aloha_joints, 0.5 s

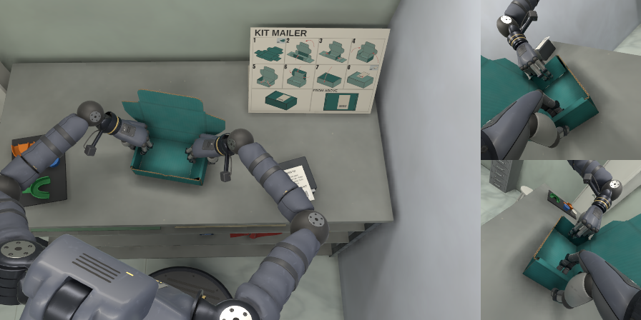R joints 62 24 -81 76 97 -52 -54, 531 -1 41, 3 6 -100, -5 100 5, 36, tips 15 28 125, 24 78 125, 7 79 125, -10 40 61, -22 39 59. L joints 39 44 -46 86 89 -69 -63, 514 206 39, 2 -2 -100, -10 99 -2, 3, tips 15 -34 124, 23 -51 124, 6 -52 124, -10 -43 56, -22 -41 51. Torso joints 775. Base. Camera 79 -228 1314, 35 8 -93, 26 -97 1
[0.680, 0.773, -0.810, 1.493, 1.555, -1.211, -1.099, 0.03, 0.015, -0.034, 0.124, 0.023, -0.051, 0.124, 0.006, -0.052, 0.124, -0.010, -0.043, 0.056, -0.022, -0.041, 0.051, 1.082, 0.423, -1.408, 1.329, 1.685, -0.916, -0.947, 0.37, 0.015, 0.028, 0.125, 0.024, 0.078, 0.125, 0.007, 0.079, 0.125, -0.010, 0.040, 0.061, -0.022, 0.039, 0.059, 0.775, 0.000, 0.000, 0.000]

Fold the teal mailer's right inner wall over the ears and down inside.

[0.670, 0.763, -0.816, 1.465, 1.559, -1.209, -1.118, 0.00, 0.020, -0.072, 0.105, 0.020, -0.036, 0.116, 0.005, -0.035, 0.114, -0.010, -0.043, 0.056, -0.022, -0.042, 0.051, 1.101, 0.397, -1.427, 1.294, 1.678, -0.965, -0.927, 0.29, 0.015, 0.036, 0.125, 0.023, 0.079, 0.125, 0.007, 0.078, 0.125, -0.010, 0.040, 0.067, -0.021, 0.039, 0.060, 0.773, 0.000, 0.000, 0.000]
